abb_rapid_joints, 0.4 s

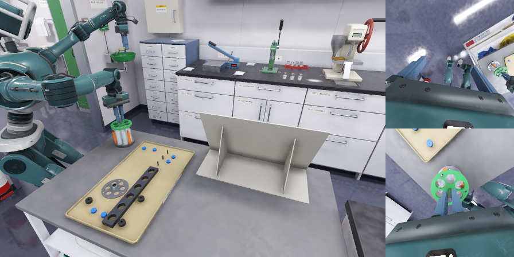R joints 101 54 -102 116 -86 84 -50, 406 -215 140, 0 0 -100, -93 -37 0, 11. L joints 119 30 -90 59 -74 115 -147, 531 233 405, 0 0 -100, 0 -100 0, 110. Torso joints 371. Base. Camera 388 -1202 592, 33 81 -49, 92 -38 -2
T_ROB_R: MoveAbsJ [100.6,53.7,-102.1,116.3,-86.0,84.2,-49.9], vmax, fine, tool0;
T_ROB_R: g_MoveTo 11.0;
T_ROB_L: MoveAbsJ [119.2,29.6,-90.2,59.4,-74.4,114.8,-146.7], vmax, fine, tool0;
T_ROB_L: g_MoveTo 110.0;
Set_torso [370.6];
Set_base [0.0,0.0,0.0];

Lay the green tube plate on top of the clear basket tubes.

T_ROB_R: MoveAbsJ [98.3,53.6,-103.2,116.3,-88.6,82.2,-49.6], vmax, fine, tool0;
T_ROB_R: g_MoveTo 0.1;
Set_base [0.1,0.1,0.0];
